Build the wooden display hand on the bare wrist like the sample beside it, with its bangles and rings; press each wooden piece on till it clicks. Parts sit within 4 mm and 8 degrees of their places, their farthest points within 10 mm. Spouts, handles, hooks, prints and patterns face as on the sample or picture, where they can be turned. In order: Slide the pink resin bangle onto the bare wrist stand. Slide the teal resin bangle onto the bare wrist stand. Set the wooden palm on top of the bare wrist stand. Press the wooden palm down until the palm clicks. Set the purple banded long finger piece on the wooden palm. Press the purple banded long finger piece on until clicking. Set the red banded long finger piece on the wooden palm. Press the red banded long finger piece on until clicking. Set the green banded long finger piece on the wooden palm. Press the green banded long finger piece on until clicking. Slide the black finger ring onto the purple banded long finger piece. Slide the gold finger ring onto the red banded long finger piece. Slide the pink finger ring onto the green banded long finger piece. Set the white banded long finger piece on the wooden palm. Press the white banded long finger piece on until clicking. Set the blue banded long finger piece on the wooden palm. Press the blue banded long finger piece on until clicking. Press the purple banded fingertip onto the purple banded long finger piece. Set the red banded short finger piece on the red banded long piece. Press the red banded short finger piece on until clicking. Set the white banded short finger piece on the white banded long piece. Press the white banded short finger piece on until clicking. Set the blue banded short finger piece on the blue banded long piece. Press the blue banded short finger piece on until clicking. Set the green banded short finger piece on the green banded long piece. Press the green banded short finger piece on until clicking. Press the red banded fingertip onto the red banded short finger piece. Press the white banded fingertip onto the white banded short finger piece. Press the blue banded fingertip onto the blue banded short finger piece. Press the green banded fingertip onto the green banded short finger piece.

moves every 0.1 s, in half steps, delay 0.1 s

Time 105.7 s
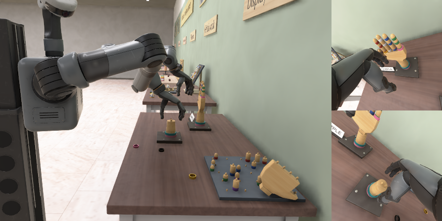C513 R509567536502600500600498501071t516502623i528590624m506590624r484590621e487493447 L528551587500600499420500440067t517496623i527412624m506412625r484412621e422498597

R530444441499522501500e501470455
R542460422499528501500e502476445
R546472412500530500500e502482439
R547480407500532500500e502488439
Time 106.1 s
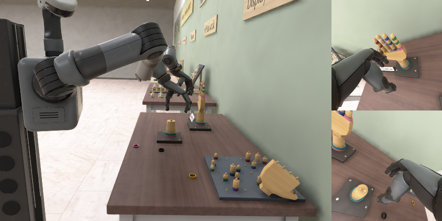C513 R517557520501600500598499482071t516502623i528590624m506591624r484590621e487487435 L528551587500600499420500440067t517496623i527412624m506412625r484412621e422498597

R548484406499534501500e500492443
R548488406499536501500e498494446
R548492406500538500500e496496451
R548494409500536500500e497498453
